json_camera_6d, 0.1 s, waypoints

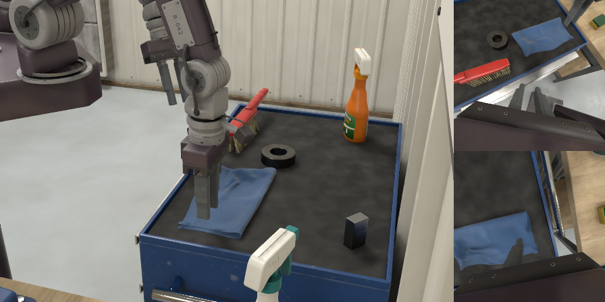R -37 105 1050, -1 89 46, -35 43 -84, 31. L -114 -125 1326, 23 97 9, -84 24 -48, 25. Camera 626, 0 -89 -46
{"right": {"position": [-0.037, 0.105, 1.050], "rotation": [0.938, 0.164, -0.306, -0.347, 0.427, -0.835], "gripper": 0.031}, "left": {"position": [-0.114, -0.125, 1.326], "rotation": [0.488, -0.029, -0.873, -0.843, 0.243, -0.479], "gripper": 0.025}}

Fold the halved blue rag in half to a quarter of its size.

{"right": {"position": [-0.035, 0.133, 1.065], "rotation": [0.942, 0.155, -0.297, -0.335, 0.428, -0.839], "gripper": 0.031}, "left": {"position": [-0.114, -0.125, 1.326], "rotation": [0.486, -0.037, -0.873, -0.843, 0.243, -0.479], "gripper": 0.025}}
